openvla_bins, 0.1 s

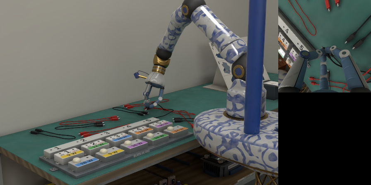R 42 55 1965, -28 95 -12, 54 26 80, 2, tips 0 -5 143, 11 3 145, -11 2 145. Base. Camera 599, -2 -97 -24

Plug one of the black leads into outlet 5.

126 126 115 145 130 117 22 128 128 128 128 128 128 128 128 128 128 128 128
